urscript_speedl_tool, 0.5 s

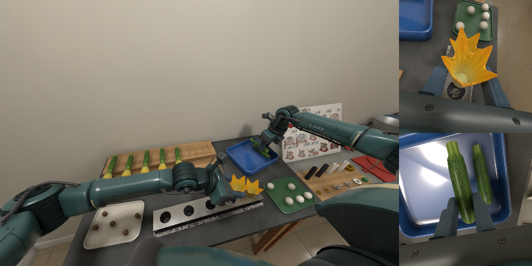R 318 455 489, -9 98 17, 88 0 48, 22. L 126 417 249, 79 58 20, 25 0 -97, 46. Base. Head -18 37. Camera 537, 0 60 80, 100 0 0

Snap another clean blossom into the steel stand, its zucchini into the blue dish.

speedl(in_tool([-0.015, 0.001, 0.090, 0.02, -0.01, 0.00]), a=5) # right
rq_move(216) # right
speedl(in_tool([-0.077, -0.004, 0.036, -0.02, 0.00, 0.01]), a=5) # left
rq_move(153) # left
set_base([0.000, 0.000, 0.000])
set_head([0.00, 0.00])
